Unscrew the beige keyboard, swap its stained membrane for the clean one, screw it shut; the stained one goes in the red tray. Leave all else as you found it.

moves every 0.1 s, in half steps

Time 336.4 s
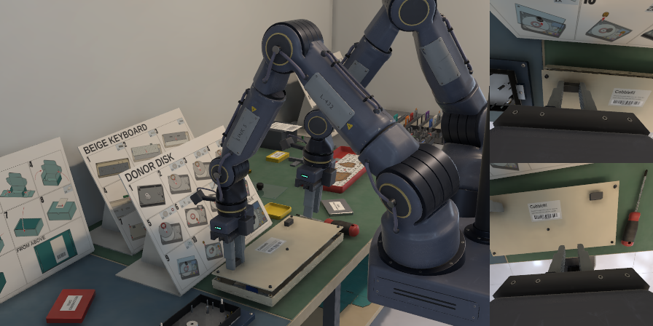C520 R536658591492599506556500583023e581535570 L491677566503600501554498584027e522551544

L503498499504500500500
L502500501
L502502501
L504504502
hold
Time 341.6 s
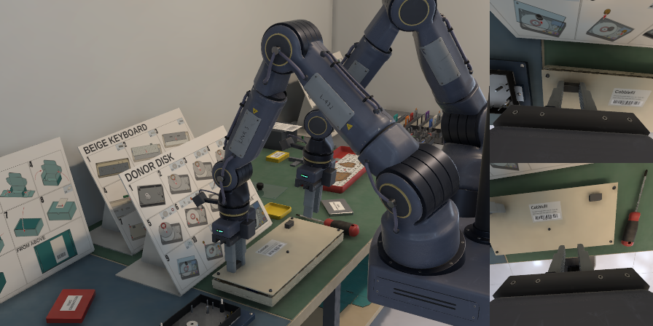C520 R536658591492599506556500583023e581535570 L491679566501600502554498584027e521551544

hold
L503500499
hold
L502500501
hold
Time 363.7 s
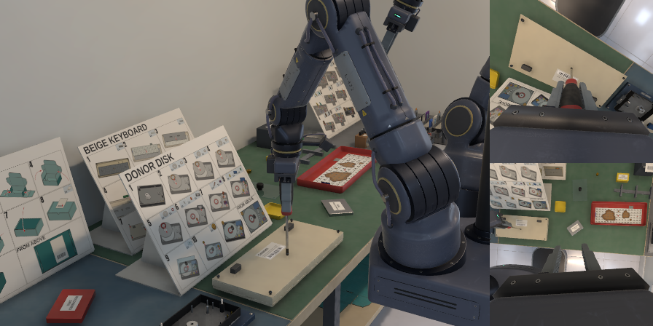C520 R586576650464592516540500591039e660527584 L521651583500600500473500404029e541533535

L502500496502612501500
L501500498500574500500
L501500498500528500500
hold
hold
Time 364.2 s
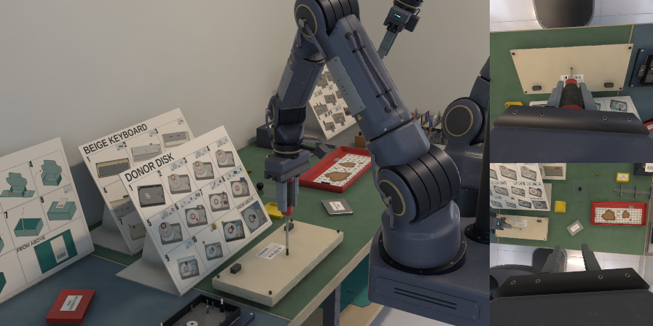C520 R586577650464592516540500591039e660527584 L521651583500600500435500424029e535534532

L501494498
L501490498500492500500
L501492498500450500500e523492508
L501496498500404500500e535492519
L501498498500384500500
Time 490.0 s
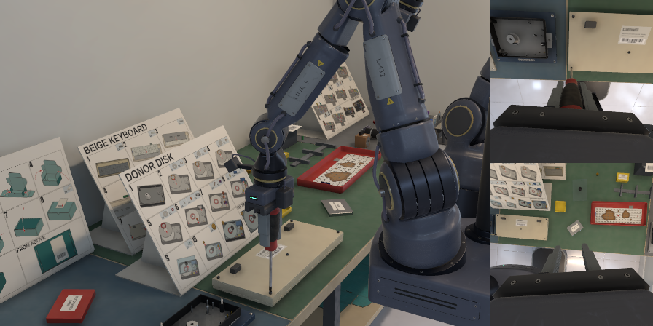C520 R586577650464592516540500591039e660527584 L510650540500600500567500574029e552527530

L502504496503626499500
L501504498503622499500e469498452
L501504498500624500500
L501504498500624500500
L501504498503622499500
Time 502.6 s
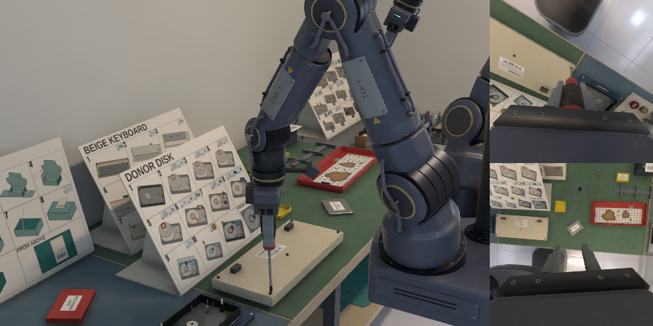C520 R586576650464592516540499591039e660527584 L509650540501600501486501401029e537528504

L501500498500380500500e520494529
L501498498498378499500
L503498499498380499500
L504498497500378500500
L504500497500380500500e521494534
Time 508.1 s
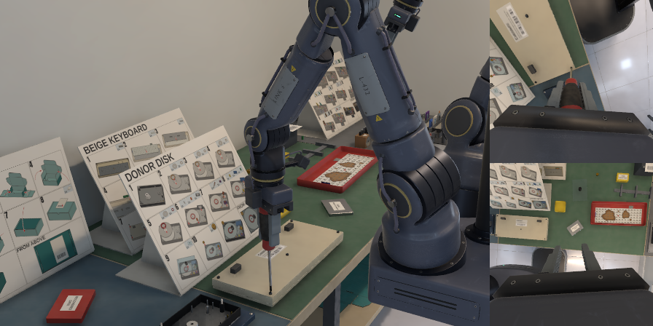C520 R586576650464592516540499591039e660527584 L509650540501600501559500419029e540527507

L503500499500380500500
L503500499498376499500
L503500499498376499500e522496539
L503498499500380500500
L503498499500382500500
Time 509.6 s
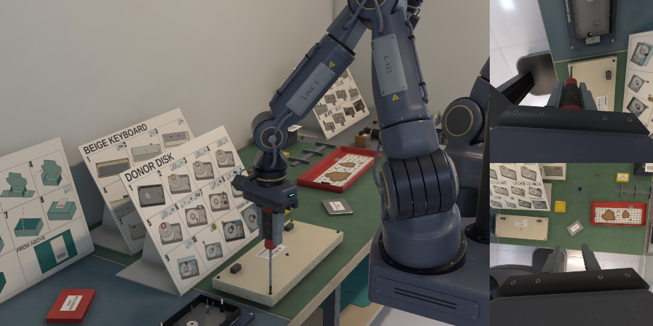C520 R586577650464592516540499591039e660527584 L510650541500600500424500565029e560532545

L498500499501388498500
L498506499500428500500e514528542
L501512498500474500500
hold
hold
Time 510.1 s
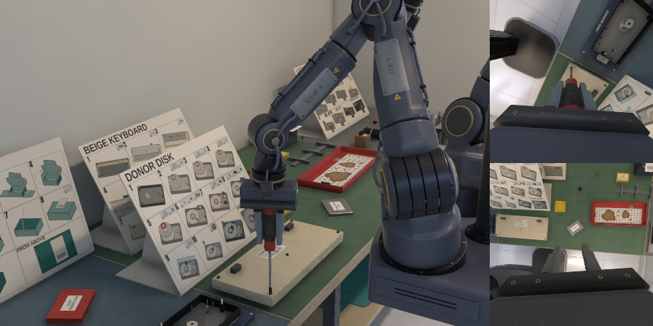C520 R586576650464592516540500591039e660527584 L509651541500600501401500517029e563537553

L503506499500502500500
hold
hold
L502506496500550500500
L502506496500600500500
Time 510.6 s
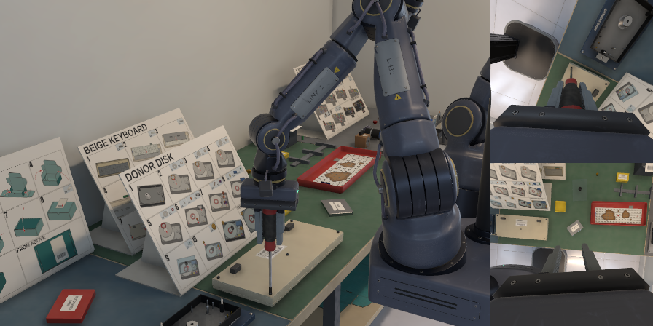C520 R586577650464592516540500591039e660527584 L509651541500600500402500521029e563536551

L502506496503622499500
L502506496503624499500
L502506496502626501500e465476442
L502506496502626501500
L502506496502626501500
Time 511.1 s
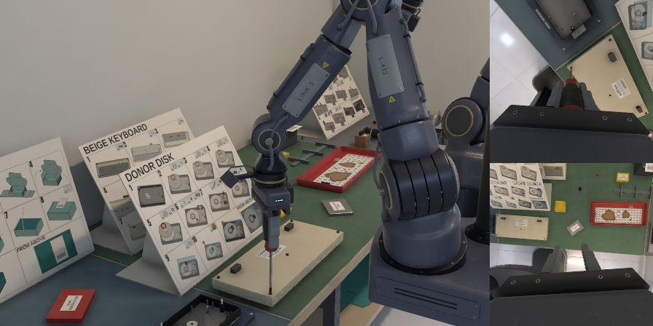C520 R586576650464592516540500591039e660527584 L510651540500600500473500596029e555529536

L502506496502626501500
L500506496502626501500
L499506497502626501500
L499506497500624500500
L499506497502626501500e470502460
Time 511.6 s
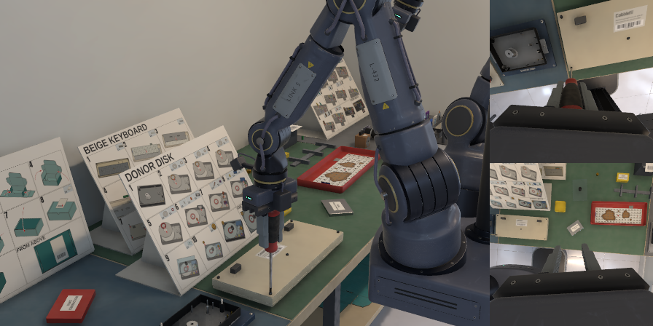C520 R586577650464592516540500591039e660527584 L510651540500600500582500557029e547526521

L499506497503626499500
L501506498502626501500
L500506500502624501500
L500506500502626501500
L500506500501628498500
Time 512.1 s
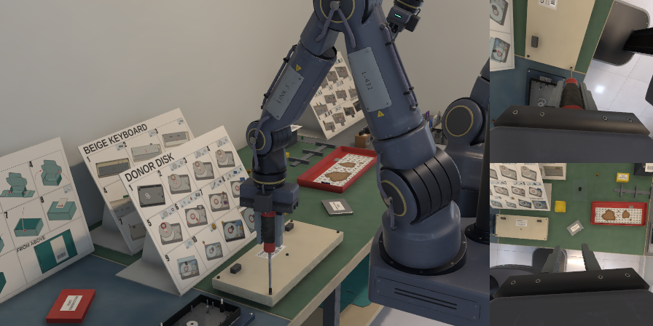C520 R586576650464592516540500591039e660527584 L509651540500600500588500452029e540527511

L500506500503622499500
L500506500503594499500e483506483
L503506499502566501500
L501500498500476500500
hold
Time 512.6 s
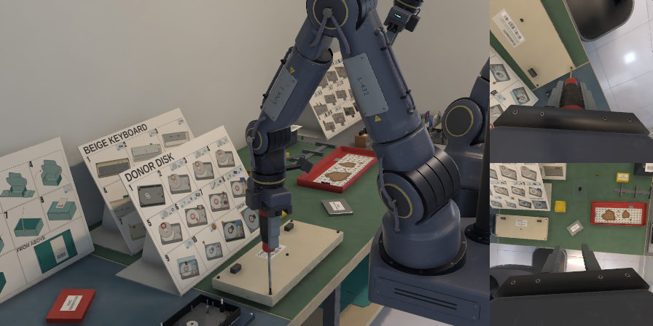C520 R586577650464592516540499591039e660527584 L509651540500600501550501413029e538527507

L500500500
hold
hold
L501500498500506500500
L502498501499510502500
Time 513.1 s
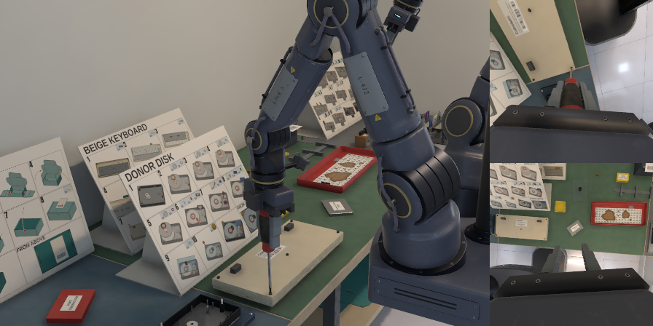C520 R586576650464592516540499591039e660527584 L509651540500600500555500417029e538527508

L502490501499508502500
L502478501
L505462504498494499500
L508452511495484496500
L519456531492472494500
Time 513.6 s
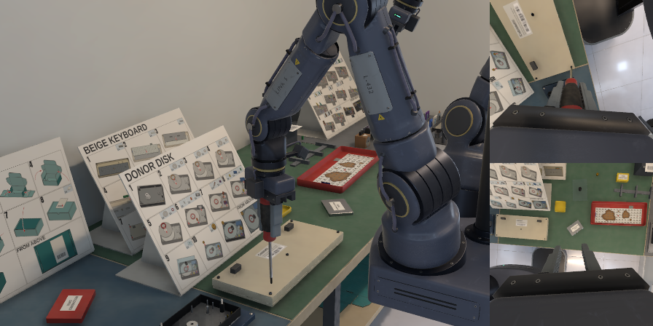C520 R586576650464592516540499591039e660527584 L510644541501600498557498418029e542526504

L531466552489460490500
L544476576487446485500
L553482589487434481500
L557488595486428478500
R499504497500496500500 L555492594490426475500
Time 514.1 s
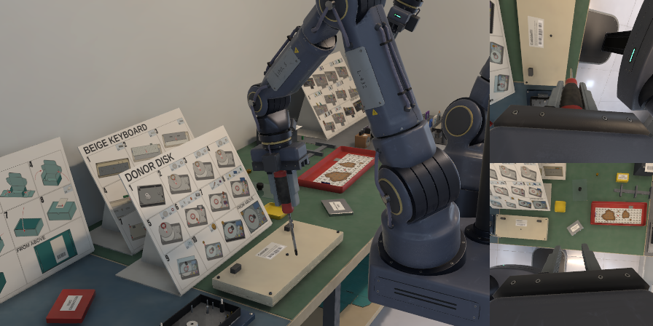C520 R586576650464592516540499591039e660527584 L521638561518598491588480458029e543527519

R481528489502480505500 L553494594495426473500
R460554481504462511500 L552496593498424472500
R446574475503442517500 L550498592501426474500
R437586468501426521500 L552498597504424473500
R439586465499420522500 L549498603508424473500
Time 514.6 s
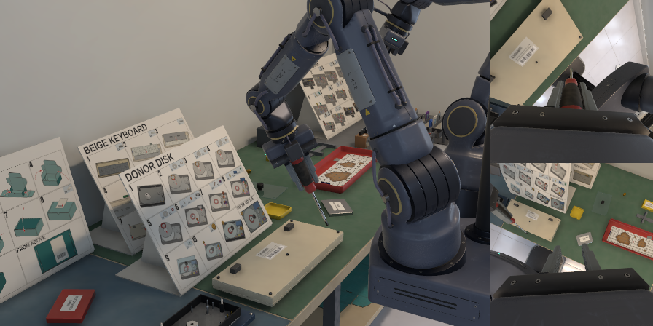C520 R575592646451587500501500600039e660527593 L535637587542590510588457521029e541532531

R444582465497422521500 L546500604514424476500e501508521
R445582461494420522500 L547500611517422477500
R450580461492422521500 L546500610517428482500
R452588457489420519500 L541500601516438485500
R457590455488426516500 L531500579514452489500
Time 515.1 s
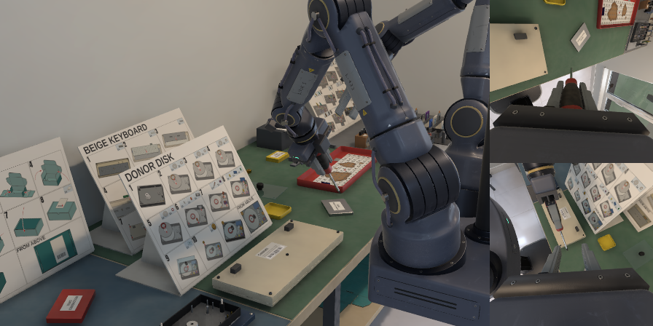C520 R560614636451576457435501576039e636526617 L548637616540578548549437560029e542534537

R464580454490444511500 L517500543509472495500
R473566454495466506500 L504498511
R472562447498484504500 L500496496502498501500
R470560446
R475548455
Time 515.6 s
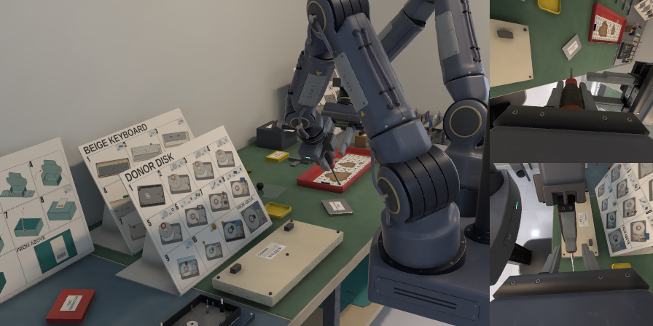C520 R551634624462571440415500553039e615532631 L550637622536575556540434563029e541535538

R484530473500500500462 L499500497
R493514486
R499504493
hold
hold
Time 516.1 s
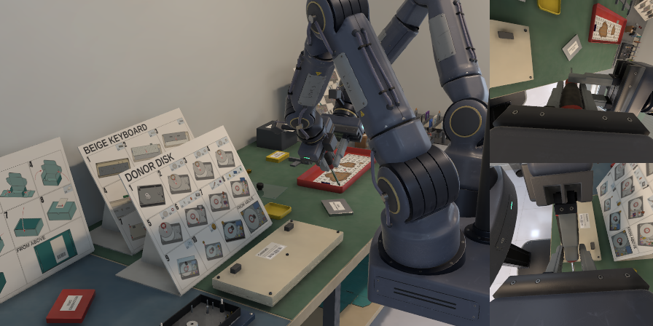C520 R549638620462570440415500553027e612534632 L550638622535575556540434563029e541535538

hold
hold
hold
L502498496500500500519
hold
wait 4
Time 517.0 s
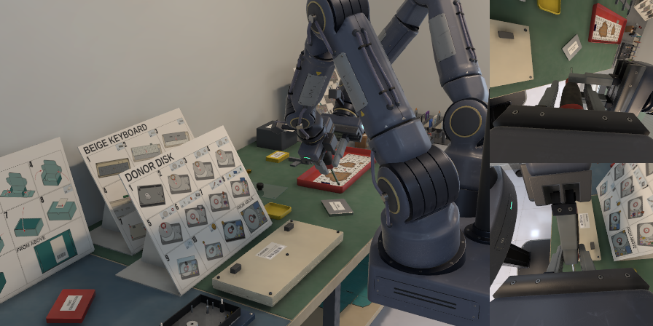C520 R549638620462571440415500553027e612534632 L550638622535575556540434563048e541535538

hold
hold
R507512508 L494486489
R519536526 L484464473
R524554533508490497500 L475442455
R524560529517468492500 L467428443499500502500
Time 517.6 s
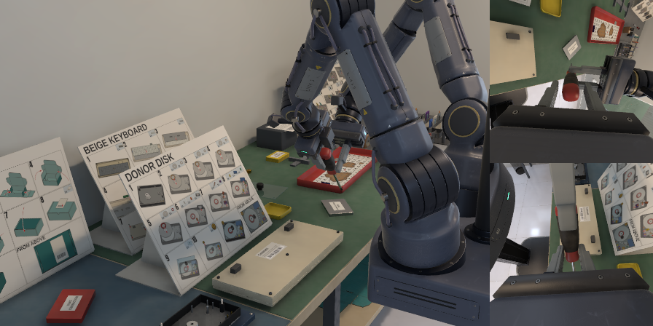C520 R552645625464572440414500551027e609537637 L547631617535575556540434563048e543531531

R517556517527450489500 L462430429497500507500
R512552512535438488500 L457434418494500513500
R509546509539434492500 L457440407492502516500
R507542510541434497500 L455444399491502520500
R504540511540432503500 L452444391487500523500
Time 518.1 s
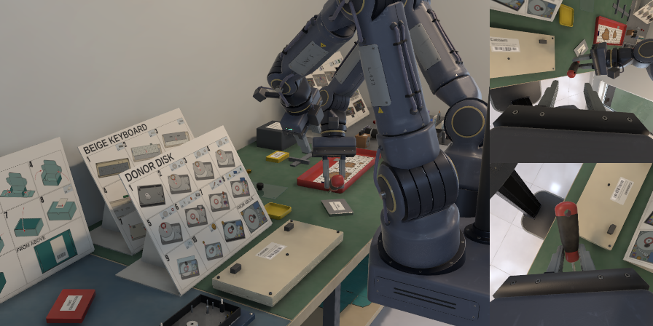C520 R555658629498588453400500504027e595542635 L537615598528580553546441566048e551523507

R501538512539432507500 L452448391486500524500
R499540513537434511500 L452450391486500524500
R496540514537434515500 L452450391488500525500
R495548511534436518500 L452450387487500527500
R494556508526444519500 L452450387485500526500
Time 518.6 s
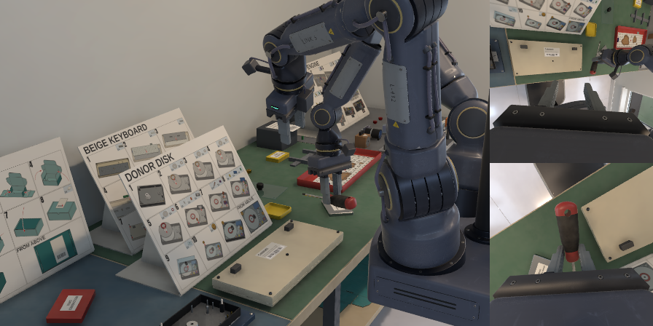C520 R554671633506599492420500441027e585542628 L522600566507590543558461572048e557526477

R495568506517460515500 L449450388485500526500e511540401
R498572504507484508500 L451452393485500526500
R502560501 L451450388485500526500
R503528499 L453448389488500525500
L453448389489500524500
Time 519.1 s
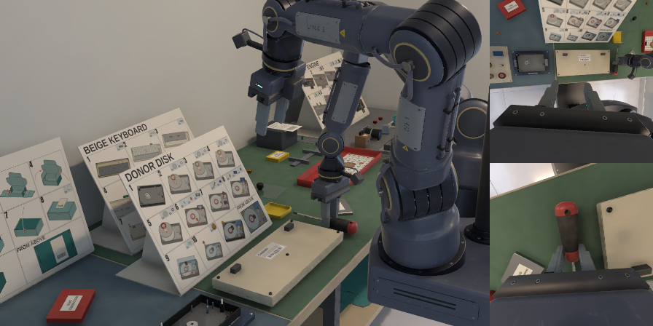C520 R553686634500600500432500427027e574552628 L509587537485593533564484575048e562537453

L453448389487500523500e521536450
R502498501 L458452401489500519500e516532461
L466460418491500515500e515524472
L478472443493500510500
L492486474
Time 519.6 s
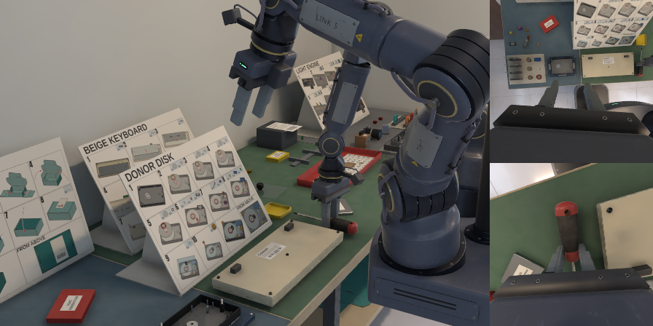C520 R554686633500600500431500427027e574552628 L498577513471592526566499575048e567545444

hold
hold
hold
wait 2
R503498504 L505500503
L505500504
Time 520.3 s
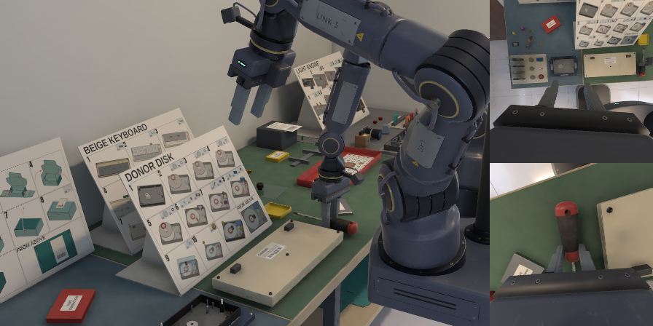C520 R554686634500600500431500427027e574552628 L498577513471592525566500575048e567545444

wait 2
L503498499
hold
R503502499
R503508499
R502510501
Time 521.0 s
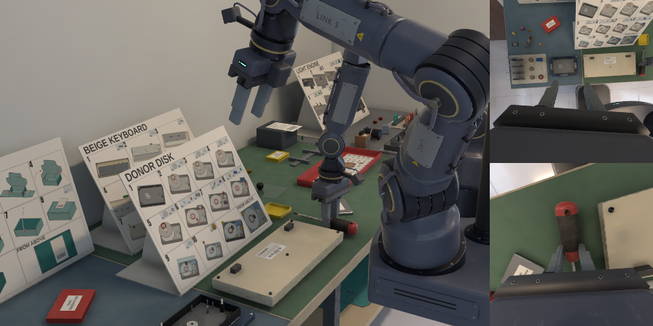C520 R554687634500600500431500427027e574552629 L498577513471592525566500575048e567545444

R502510501
R503510499500498500500
R503508499
R503498499500500500500
hold
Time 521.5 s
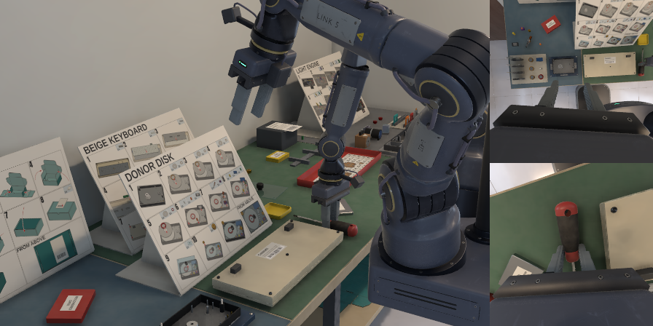C520 R554688634500600500432500427027e573554629 L498577513471592525566500575048e567544444

R502500501
hold
hold
hold
R502498501500500500511
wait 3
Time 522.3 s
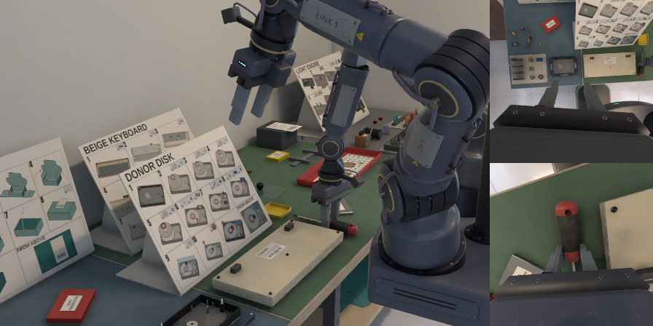C520 R554688634500600500432500427038e573554629 L498577513471592525566500575048e567545444

R503500499
hold
R503492499
R503474499
R502452501
R502428501
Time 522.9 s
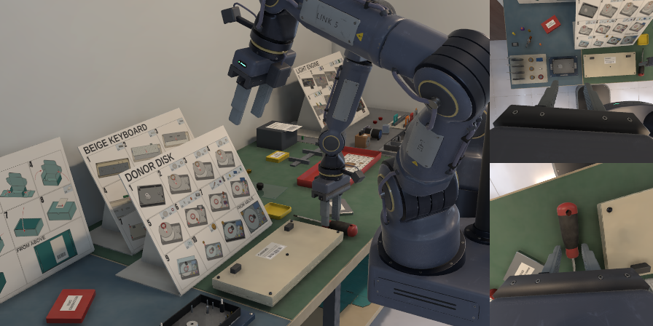C520 R554683634500600500432500427038e577549628 L498577513471592525566500575048e567545444

R500410500499500502532
R501398498
R503404499e571444476
R502420501
R502444501
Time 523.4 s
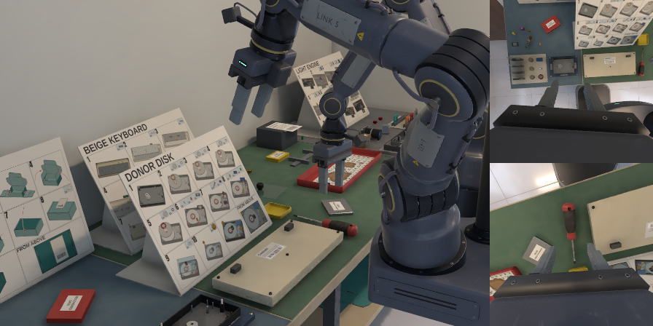C520 R554659634499600500432500427066e595534623 L498577513471592525566500575048e567544444

R502472501
hold
hold
hold
hold
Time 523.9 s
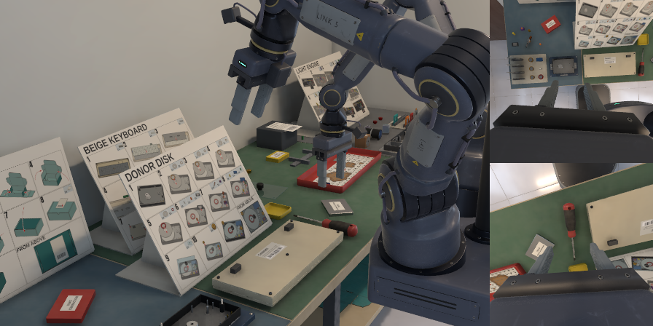C520 R554656634500600500432500427070e598533623 L498577513471592525566500575048e567544444

hold
hold
R503498499
hold
hold
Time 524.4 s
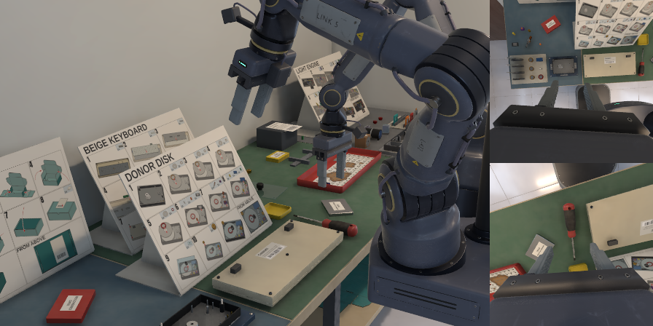C520 R554655634500600500432500427070e598533623 L498577513471592525566500575048e567544444

hold
hold
hold
hold
hold
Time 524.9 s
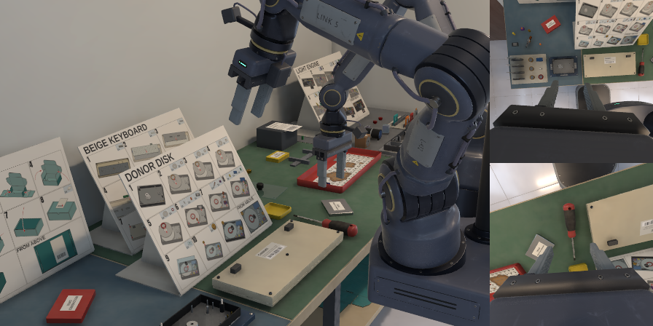C520 R554655634500600500432500427070e598533623 L498577513471592525566500575048e567544444

done
